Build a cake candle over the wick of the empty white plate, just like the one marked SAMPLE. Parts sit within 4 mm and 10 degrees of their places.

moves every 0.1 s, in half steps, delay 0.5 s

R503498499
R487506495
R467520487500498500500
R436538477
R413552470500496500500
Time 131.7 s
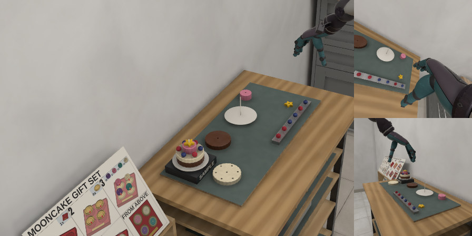C535 R602731657500600500433500574096t515488623i521606624m504606625r487607622l472604602e672636578

R396560465500494500500
R390562462502494501500
R389564460502494501500
R389564460502494501500
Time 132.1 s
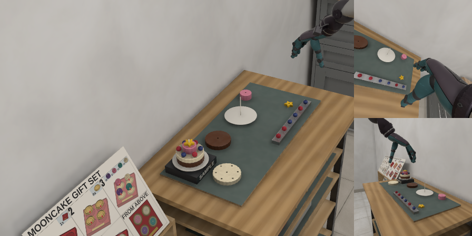C535 R599733655500600500432500574096t515488623i521606624m504606625r487607622l472604602e671636579

R389564460
R390564462500494500500
R390564462
R390564462502494501500
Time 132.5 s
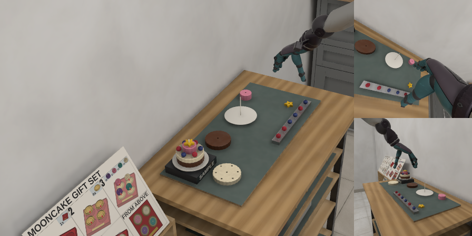C535 R581743650500600500430500572096t515488623i521606624m504606625r487607622l472604602e660639587

R391564461501494503500
R391564461501494503500
R390564462499494502500
R390564462500494500500
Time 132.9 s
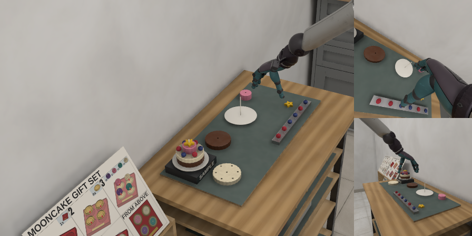C535 R561755643501600500428501569096t515488623i521606624m504606625r487607622l472604602e642644589

R392564463502494501500
R397564465502496501500
R413560470502496501500
R435552478
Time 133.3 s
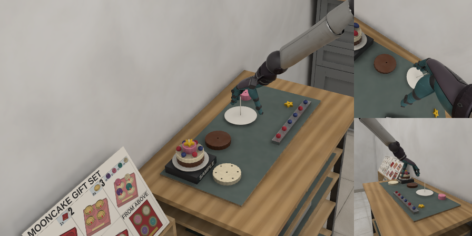C535 R542767637500600500426500567096t515488623i521606624m504606625r487607622l472604602e623653589

R464536488
R485518494
hold
hold
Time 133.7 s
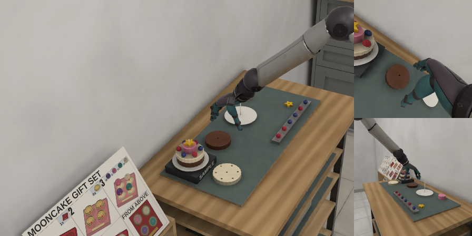C535 R522778630501600500423501564096t515488623i521606624m504606625r487607622l472604602e607666587

hold
hold
hold
R504496500
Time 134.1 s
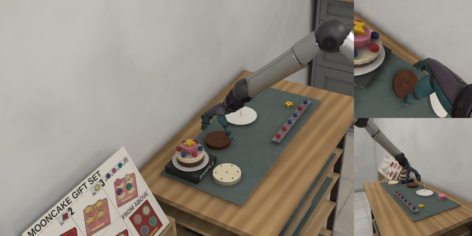C535 R516784628501600500423500564096t515488623i521606624m504606625r487607622l472604602e600675585

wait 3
R504508501499498502500
R506518500
R506526500
R504526500
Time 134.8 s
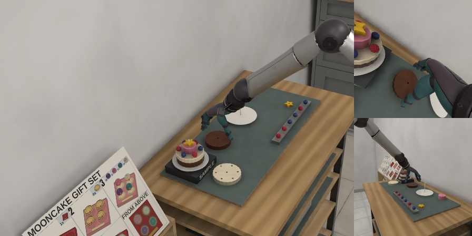C535 R516784628500600500423500564096t515488623i521606624m504606625r487607622l472604602e600674585

R503528499
R503526499
R503520499
R502512501t500505501i500495501m500495500r500495500l500497502
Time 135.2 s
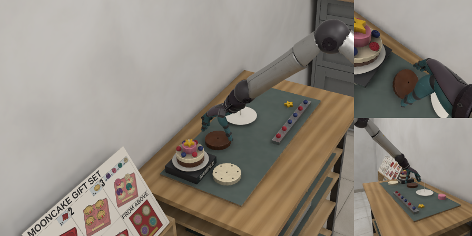C535 R516786628500600500422500563096t515488623i521606624m504606625r487607622l472604602e600675586

hold
R502500501i500493501m500495500r500495500l500497502
Rt500506500i500499500m500495500r500495500l500496502
Rt500503500m500495500r500495500
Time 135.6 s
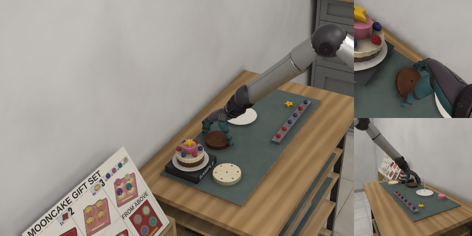C535 R516791628500600500422500563096t515488623i521606624m504606625r487607622l472604602e598678585

Rt500501500m500495500r500495500l500497501
R503498499t500506501i500496501m500499500r500496500l500496502
Rt500516502i500491501m500497500
Rt500525502i500488502m500495500
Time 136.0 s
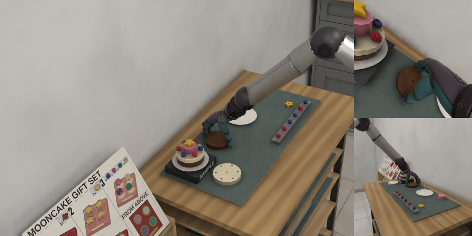C535 R516792628500600500422500563093t515492624i521600625m504601625r488601622l472601604e597679585

Rt500526502i499487502m500493501
Rt500525501i499487502m500492500r500497500
R502496501i499486502
R502492501r500496500
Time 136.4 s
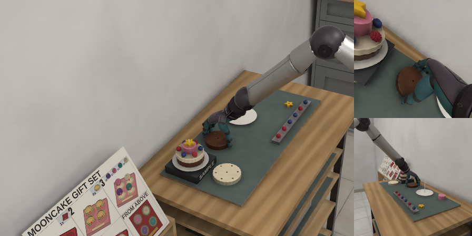C535 R516793628500600500422500563090t515494624i521600625m504599625r488595622l472596606e597679585

R502486501
R504476501
R508452507e525472519
R516426519
R532410543
R547406566
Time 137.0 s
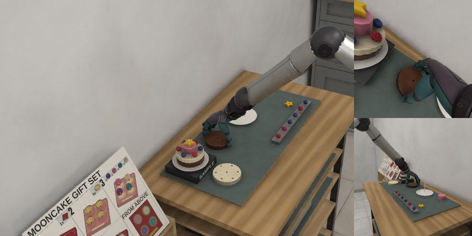C535 R516792628500600500422500563087t515497624i521600625m504599625r487595621l472595607e597679585

R558414586
R565422595
R568428598
R568432600500502500500
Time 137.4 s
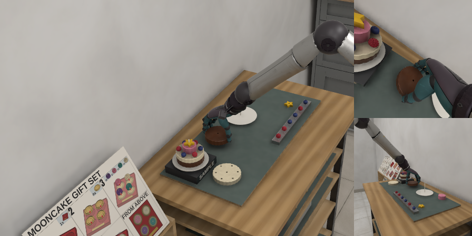C535 R517786629500600500422500563087t515497624i521600625m504599625r487594621l472595607e601675587

R566440600
R563456594
R553486573
R535512548t499524501r501496501
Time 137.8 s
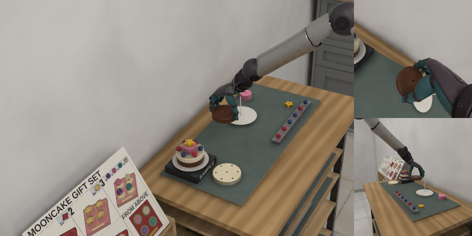C535 R525771642500600500422500563087t515497624i521600625m504599625r487594621l472595607e614666597

R517520522
hold
R504502501
Rm501492500r501498500
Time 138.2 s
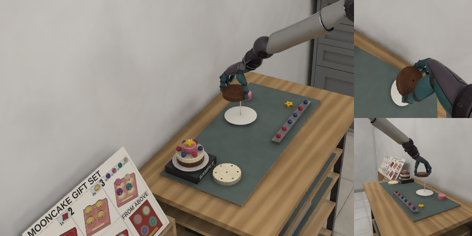C535 R537761660500600500423500564087t515497624i521600625m504599625r487594621l472595607e627663607

hold
R503500499
R503512499
R503526499
